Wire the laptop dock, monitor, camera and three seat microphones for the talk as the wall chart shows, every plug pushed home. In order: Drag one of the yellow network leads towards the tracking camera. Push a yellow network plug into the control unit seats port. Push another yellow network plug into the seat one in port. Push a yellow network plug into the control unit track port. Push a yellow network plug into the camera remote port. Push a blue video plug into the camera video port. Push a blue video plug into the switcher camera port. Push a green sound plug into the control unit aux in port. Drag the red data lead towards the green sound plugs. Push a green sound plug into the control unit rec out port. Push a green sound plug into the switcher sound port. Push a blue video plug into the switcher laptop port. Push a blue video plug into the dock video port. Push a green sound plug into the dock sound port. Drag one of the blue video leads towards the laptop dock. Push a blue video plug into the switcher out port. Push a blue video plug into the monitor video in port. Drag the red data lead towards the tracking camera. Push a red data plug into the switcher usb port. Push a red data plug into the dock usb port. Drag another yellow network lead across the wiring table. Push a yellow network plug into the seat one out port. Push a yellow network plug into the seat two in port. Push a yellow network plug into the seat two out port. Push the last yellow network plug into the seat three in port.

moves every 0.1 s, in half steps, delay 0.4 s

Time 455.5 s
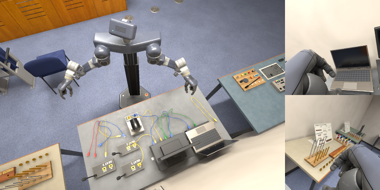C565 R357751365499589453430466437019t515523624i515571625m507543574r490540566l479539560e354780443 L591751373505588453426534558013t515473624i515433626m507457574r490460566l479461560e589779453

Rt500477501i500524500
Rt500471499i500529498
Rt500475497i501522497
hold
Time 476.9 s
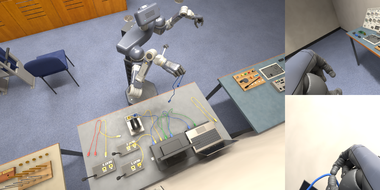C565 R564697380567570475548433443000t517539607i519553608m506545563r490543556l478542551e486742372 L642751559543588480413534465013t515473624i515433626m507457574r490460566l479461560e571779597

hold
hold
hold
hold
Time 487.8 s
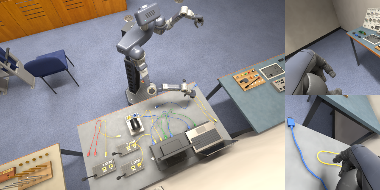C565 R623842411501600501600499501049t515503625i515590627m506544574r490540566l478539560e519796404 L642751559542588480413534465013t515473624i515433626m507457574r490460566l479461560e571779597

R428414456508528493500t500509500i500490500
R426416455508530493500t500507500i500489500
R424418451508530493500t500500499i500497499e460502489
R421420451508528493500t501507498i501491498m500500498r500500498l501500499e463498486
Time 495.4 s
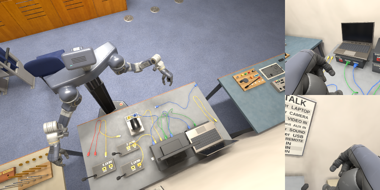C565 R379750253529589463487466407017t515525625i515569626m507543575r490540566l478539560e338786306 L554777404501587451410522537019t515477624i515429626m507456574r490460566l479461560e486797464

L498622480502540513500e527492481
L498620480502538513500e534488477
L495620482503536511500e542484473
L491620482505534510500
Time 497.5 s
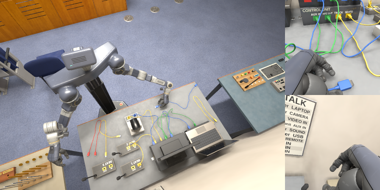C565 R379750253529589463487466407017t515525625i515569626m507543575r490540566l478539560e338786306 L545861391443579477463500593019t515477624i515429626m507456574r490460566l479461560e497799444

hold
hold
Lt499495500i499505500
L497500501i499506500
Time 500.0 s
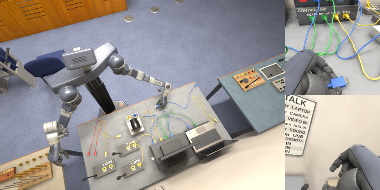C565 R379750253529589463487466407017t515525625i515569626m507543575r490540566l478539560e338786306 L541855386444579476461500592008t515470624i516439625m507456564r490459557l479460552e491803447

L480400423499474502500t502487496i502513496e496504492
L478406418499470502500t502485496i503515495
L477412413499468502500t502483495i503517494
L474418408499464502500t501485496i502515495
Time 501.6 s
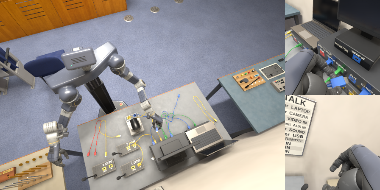C565 R378750253529589463487466407017t515525625i515569626m507543575r490540566l478539560e338786306 L532809315497579438400498503007t516469624i516439626m507455562r490457556l478459551e494803420

L499556477501478498500
L497528489
Lt502482494i502518493
Lt502489497i501511496
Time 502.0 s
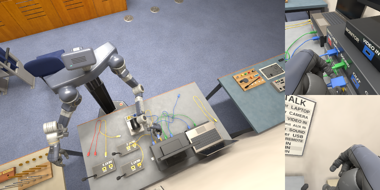C565 R378750253529589463487466407017t515525625i515569626m507543575r490540566l478539560e338786306 L535832306519579441405500469007t516469624i516439626m507455562r490457556l478459551e490802407

Lt501491497i501509497
Lt501491498
hold
hold
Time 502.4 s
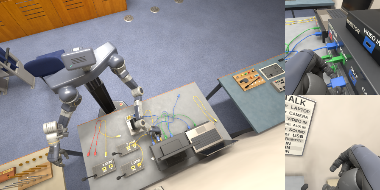C565 R378750253529589463487466407017t515525625i515569626m507543575r490540566l478539560e338786306 L535838303523579443407500463007t516470624i515439625m507455562r490457556l478459551e488801400

L501500504
hold
hold
hold
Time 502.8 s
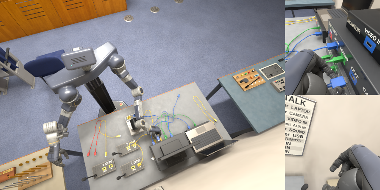C565 R378750253529589463487466407017t515525625i515569626m507543575r490540566l478539560e338786306 L535838303523579443407500463008t516470624i515439625m507455562r490457556l478459551e488801400

L505500497501500503500
L509500492505500504500
L509498490508500502500
L509498492506500502500
L506498494
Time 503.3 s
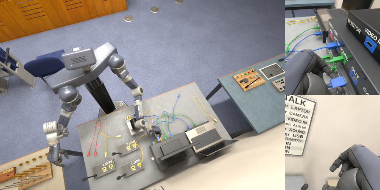C565 R378750253529589463487466407017t515525625i515569626m507543575r490540566l478539560e338786306 L535838303523579443407500463008t516470624i515439625m507455562r490457556l478459551e488801400

L506498495
L504498495
L504498495
hold
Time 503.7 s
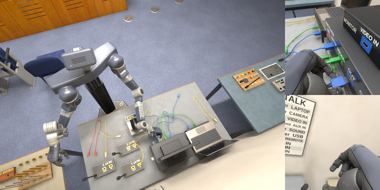C565 R378750253529589463487466407017t515525625i515569626m507543575r490540566l478539560e338786306 L537838301521582447407500463008t516470624i515439625m507455562r490457556l478459551e489798396

Lt502488496i502512496
Lt502485496i502514496
Lt503483495i503516495
Lt503481494i503519493
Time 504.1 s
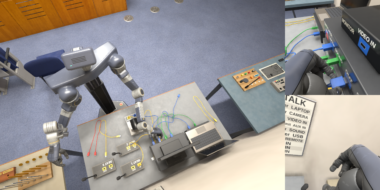C565 R378750253529588463487466407017t515525625i515569626m507543575r490540566l478539560e338786306 L538838300521582447407500463008t515470624i515439625m507455562r490457556l478459551e490797394

Lt504479493i504522491
L499498497
hold
L501498498
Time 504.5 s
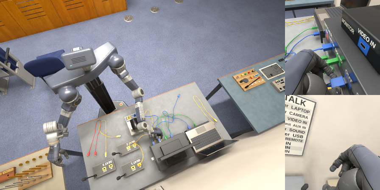C565 R378750253529588463487466407017t515525625i515569626m507543575r490540566l478539560e338786306 L538838300521582447407500462007t514469624i516439626m507455562r490457556l478459551e490797394

L501500496
hold
hold
hold
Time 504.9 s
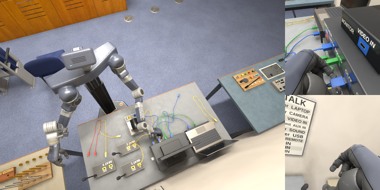C565 R378750253529588463487466407017t515525625i515569626m507543575r490540566l478539560e338786306 L538838299521582447407500462007t515469624i515439625m507455562r490457556l478459551e490796394

hold
L497496491t506470487i506529486
L494494486t507466485i507532484
L495494482t507466484i507534482
L496496478i507535482
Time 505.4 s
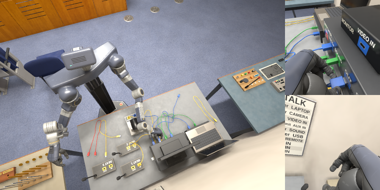C565 R378750253529588463487466407017t515525625i515569626m507543575r490540566l478539560e338786306 L538839299521582447407500462007t514469624i515439625m507455562r490457556l478459551e490796394

L497498476
L496496474
L496496472t506468485
L495498469
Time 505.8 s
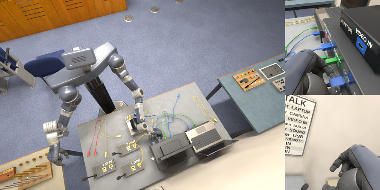C565 R379750253529588463487466407017t515525625i515569626m507543575r490540566l478539560e338786306 L538838298522582447408500461006t514468623i515439625m507455562r490457556l478459551e489795392

L495498469
L493496470
hold
hold
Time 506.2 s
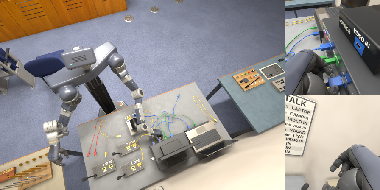C565 R379750254529588463487465407017t515525625i515569626m507543575r490540566l478539560e338786306 L538838297522582448408500461004t510466622i515437626m507455562r490457556l478459551e489794390

hold
L490498484t508471487i508539481
hold
hold
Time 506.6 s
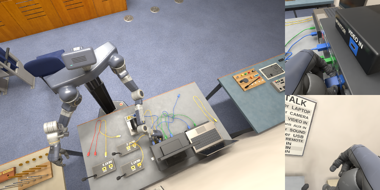C565 R379750253529589463487466407017t515525625i515569626m507543575r490540566l478539560e338786306 L539838295522582448408500461004t510465622i515436626m507455562r490457556l478459551e489793388

L492498485
L493498487
L496498492
L496498499
L497498501
L499498504
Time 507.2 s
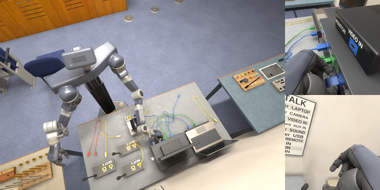C565 R379750253529588463487466407017t515525625i515569626m507543575r490540566l478539560e338786306 L539838295522582448408500461004t510464622i515436626m507455562r490457556l478459551e489792388

L499498504
hold
Lt506469486
hold
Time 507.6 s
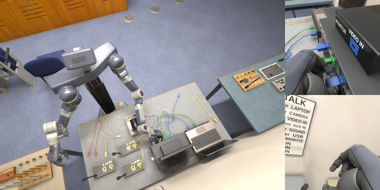C565 R378750253529589463487466407017t515525625i515569626m507543575r490540566l478539560e338786306 L539838295522582447407500462004t511465623i515436626m507455562r490457556l478459551e489793389

Lt504476490i505530487
Lt502492497i502511497
L499498502t500501500i499499500
Lt500502500i499498500
Lt500503500i499497500
Lt500504500i499497499
Lt502506501i500496499m500501505r500502504l500501504
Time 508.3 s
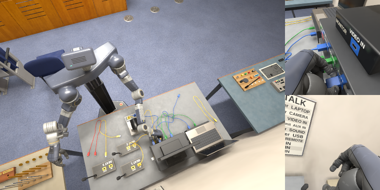C565 R378750253529588463487466407017t515525625i515569626m507543575r490540566l478539560e338786306 L539838295521582447407500462006t512467623i516436626m507455562r490457556l478459551e489794390

Li500498499m500501506r500501503l500501503
L501500504t503503501m499500506r500502507l501502506
Li500501500m499500506r500501504l500500503
Lm500500502r500500504l500500503
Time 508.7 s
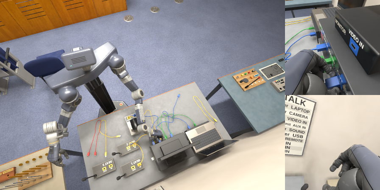C565 R378750253529589463487466407017t515525625i515569626m507543575r490540566l478539560e338786306 L539838295521582446407500463011t511470623i515432626m507455562r490457556l478459551e489794390

Lm500500502r500500502l500500502
Lm500500502r500500502
L499498504i500501500r500500502
L495500515m500500502r500500502l501500501
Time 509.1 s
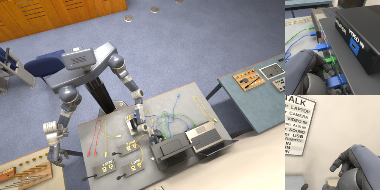C565 R378750253529589463487466407017t515525625i515569626m507543575r490540566l478539560e338786306 L539838295521582446407500463016t514474624i515431626m506456570r490459563l478460557e489794390

L491500529m500500502r500501501
L489500534r500501501
L490500531l500501501
L495500517
Le506496502
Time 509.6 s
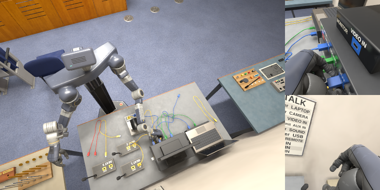C565 R378750253529589463487466407017t515525625i515569626m507543575r490540566l478539560e338786306 L538839297521582446407500463015t514474624i515431626m506457573r490459565l479460559e489795391

hold
hold
Lt501497501i500505500
Lt500496500i500506500
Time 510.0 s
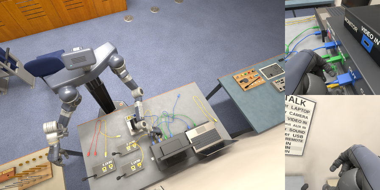C565 R378750253529588463487466407017t515525625i515569626m507543575r490540566l478539560e338786306 L536839302521582446407500463015t514474624i515431626m506457574r490460566l479461560e488799397

Lt500496500i500506500
Lt500495500i500506500
Li500506500
Lt500496500i501507500
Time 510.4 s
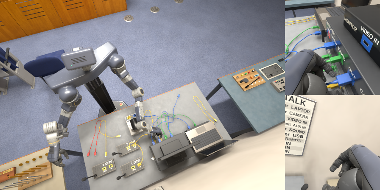C565 R378750253529589463487466407017t515525625i515569626m507543575r490540566l478539560e338786307 L536839301521582446407500463013t515473625i515434626m506457574r490460566l479461560e489798397

Lt500495500i501507500
Lt500495500i501508499
Lt500495500i501507499
L500500500t500495500i500503499
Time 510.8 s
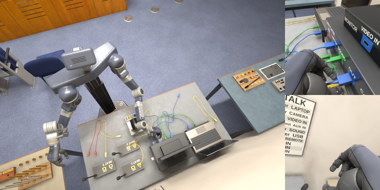C565 R378750253529589463487466407017t515525625i515569626m507543575r490540566l478539560e338786307 L536839301521582447407500463005t515468625i515440626m506457574r490460566l479461560e489798397

Lt500499500i501504499
Lt502487496i503516495m500500499r500500499l500499499
Lt503476491i505526489m500500497r500500497l501500497
Lt503473489i505528487l501499497
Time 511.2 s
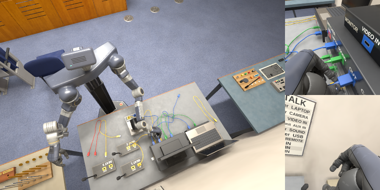C565 R378750253529588463487466407017t515525625i515569626m507543575r490540566l478539560e338786307 L537839302521582447407500462000t515463625i516444627m506457574r490460566l479461560e489798397

Lt502479492i503522491m500500497r500500497
Lt502485495i503516494m500500497r500500497l500500498
Lt501491497i502510497m500500497l500500498
Lt500490497i500511496r500499498
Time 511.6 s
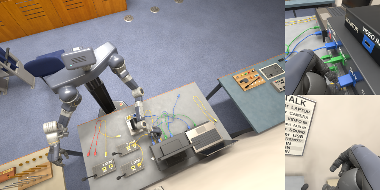C565 R379750253529588463487466407017t515525625i515569626m507543575r490540566l478539560e338786307 L537839302522582447407500462000t515462625i517448626m506456572r490460564l479461558e489798397

hold
Lm500500501r500499501l500500501
L497500495
L497500491
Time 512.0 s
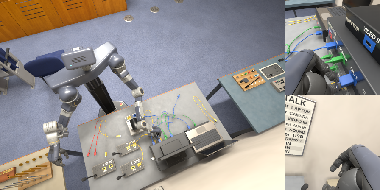C565 R378750253529588463487466407017t515525625i515569626m507543575r490540566l478539560e338786307 L537839302522582447407500462000t516463625i518448626m506456568r490460561l479460555e489798397

L496500486
L497500482
L496498480
L496498478
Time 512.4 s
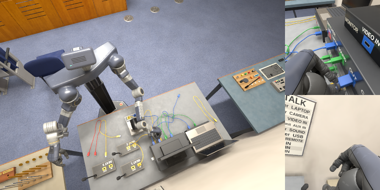C565 R378750253529588463487466407017t515525625i515569626m507543575r490540566l478539560e338786307 L537838302522582447407500462000t514463625i517448626m506457569r490459562l479460556e489798397

L497498476
L496498474
L496498472
L497498470
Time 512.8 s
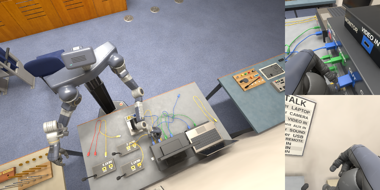C565 R379750254529588463487465407017t515525625i515569626m507543575r490540566l478539560e338786306 L537838301522582448408500461000t514463625i516448626m506456569r490459562l478460556e489797395

hold
hold
hold
L497500482
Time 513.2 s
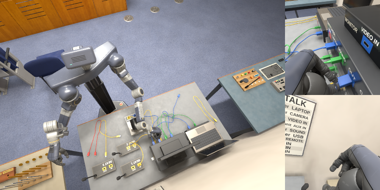C565 R378750254529588463487465407017t515525625i515569626m507543575r490540566l478539560e338786306 L537838301522583448408500461000t513462625i516447626m506456569r490459562l478460556e489796394

L496500492
L498500499m500500501
L498500506
L496500505
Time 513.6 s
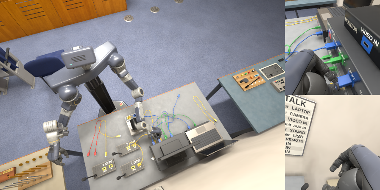C565 R378750254529588463487465407017t515525625i515569626m507543575r490540566l478539560e338786306 L537838301522583448408500461000t513461625i516447626m506456569r490459562l478460556e489796393

hold
hold
hold
hold
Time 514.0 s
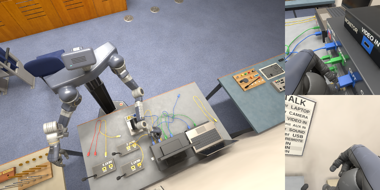C565 R378751252529589464487466407017t515525625i515569626m507543575r490540566l478539560e338786306 L537838302521582447407500462000t514462625i516448626m506456570r490459562l478460556e489798396

Lt501495498i501504498m500500501r500500501l501500501
Lt500505499i499492500m500500503r500500502l500500502
Lt500512499i498484500m500500504r500501503l500500503
Lt500513500i498481500r500501503l500500502
Lt500509500i499487499l500500502
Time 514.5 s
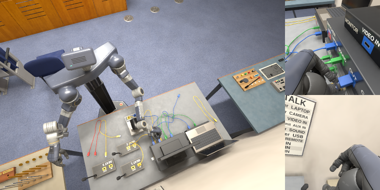C565 R378750253529589463487466407017t515525625i515569626m507543575r490540566l478539560e338786306 L537838302521582446407500463000t515462625i517448626m506456570r490459562l478460556e489798397

Li500496499
Li500501500
hold
hold
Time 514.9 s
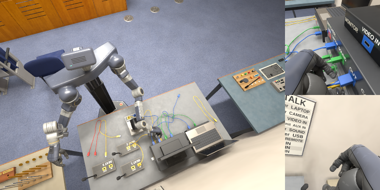C565 R378750253529588463487466407017t515525625i515569626m507543575r490540566l478539560e338786307 L536838302521582446407500463013t515473624i515433626m506456574r490460565l479461559e489798397

L501498503t500502500i500498500
hold
hold
hold
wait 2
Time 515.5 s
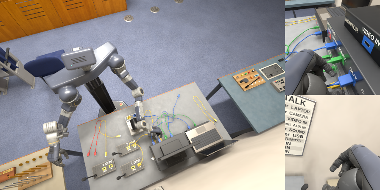C565 R378750253529589463487466407017t515525625i515569626m507543575r490540566l478539560e338786307 L537838302521582446407500463017t515476624i515431626m506456574r490460566l478461560e489798397

hold
L498494508
L495486515
L493480523
L491472535
L489462547500502500500
L494450565503504499500e503520551
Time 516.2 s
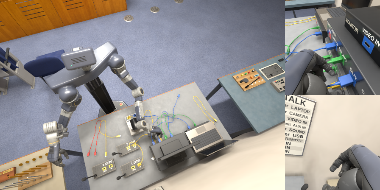C565 R378750253529589463487466407017t515525625i515569626m507543575r490540566l478539560e338786307 L536837303521582446407500463019t515477624i515429626m506456574r490460566l478461560e489799398

L499436584505506497500
L508426595508508494500
L513422598510508495500
L517422600510508495500
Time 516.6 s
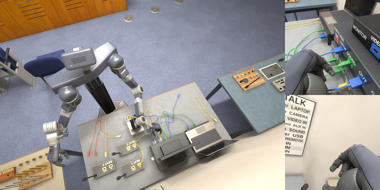C565 R378750253529589463487466407017t515525625i515569626m507543575r490540566l478539560e338786307 L534830311521582446407500464019t515477624i515429626m506456574r490460566l478461560e489802404

L517422598508508494500e501504549
L520422596509508492500e507498544
L522422597509508492500e511496539
L521422599509506492500e514492536
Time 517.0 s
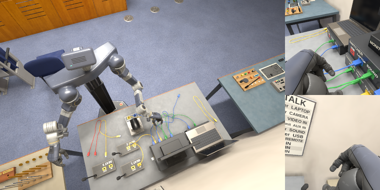C565 R378750253529588463487466407017t515525625i515569626m507543575r490540566l478539560e338786306 L536815331521584450405505469019t515477624i515429626m506456574r490460566l478461560e488806417

L521420599508506494500
L522420597508506494500
L520422596509508492500
L520422596509508492500
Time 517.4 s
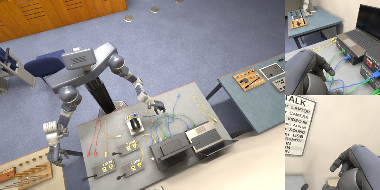C565 R378750253529589463487466407017t515525625i515569626m507543575r490540566l478539560e338786306 L540798352523586454404512475019t515477624i515429626m506456574r490460566l478461560e488807427

L522422597509508492500e539464544
L522422597509508492500e539458548
L520422596509508490500e533456548
L519422594509508490500e529454547
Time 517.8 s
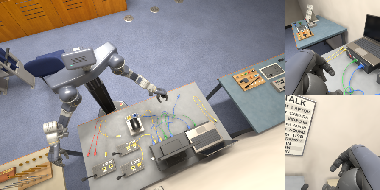C565 R379750253529589463487466407017t515525625i515569626m507543575r490540566l478539560e338786306 L545781373525587458404519481019t515477624i515429626m506456574r490460566l478461560e493804435

L518424590509508490500e527454548
L515436578509508490500
L511452558507508490500
L506472535504506493500
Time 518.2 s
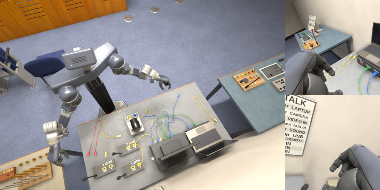C565 R379750253529588463487466407017t515525625i515569626m507543575r490540566l478539560e338786306 L550764393529588463404526489019t515477624i515429626m506456574r490460566l478461560e500796445

L502488515
hold
hold
hold
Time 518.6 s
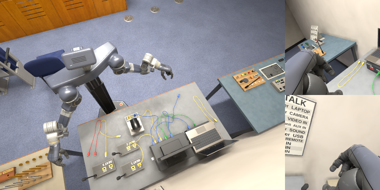C565 R379750253529588463487466407017t515525625i515569626m507543575r490540566l478539560e338786306 L553751409533588466406534497019t515477624i515429626m506456574r490460566l478461560e504787454

hold
hold
L496500501
hold
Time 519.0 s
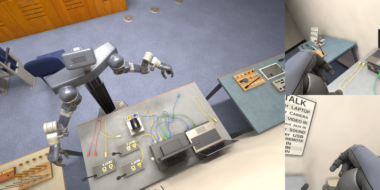C565 R379750253529589463487466407017t515525625i515569626m507543575r490540566l478539560e338786306 L553751409533588466406534497019t515477624i515429626m506456574r490460566l478461560e504787455

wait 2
B500502501
B501509505
B503519510
L506502508500500500500 B505529515
B506537520
